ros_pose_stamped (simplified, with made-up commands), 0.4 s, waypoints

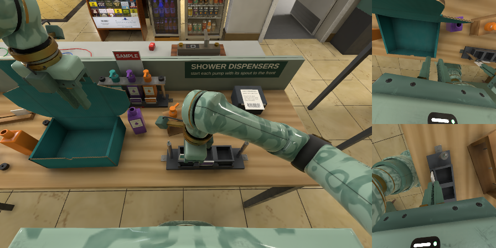R 337 -6 913, 1 15 -99, 100 1 1, 3. L 410 268 1059, 0 0 -100, -9 -100 0, 18. Base. Head 0 55. Camera 143 0 1351, 57 0 -82, 0 -100 0
right_pose: {position: {x: 0.3367, y: -0.0062, z: 0.9131}, orientation: {x: -0.700, y: -0.710, z: -0.056, w: 0.048}}
right_gripper: {position: 0.0030}
left_pose: {position: {x: 0.4099, y: 0.2684, z: 1.0589}, orientation: {x: 0.999, y: -0.046, z: 0.000, w: 0.002}}
left_gripper: {position: 0.0180}
base: {forward: 0.0000, left: 0.0000, turn_left: 0.000}
head: {pan: 0.001, tilt: 0.961}

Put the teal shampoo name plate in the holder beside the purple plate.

right_pose: {position: {x: 0.3347, y: -0.0062, z: 0.8911}, orientation: {x: -0.701, y: -0.710, z: -0.044, w: 0.042}}
right_gripper: {position: 0.0004}
left_pose: {position: {x: 0.4090, y: 0.2682, z: 1.0581}, orientation: {x: 0.999, y: -0.051, z: -0.001, w: 0.002}}
base: {forward: 0.0000, left: -0.0001, turn_left: 0.000}
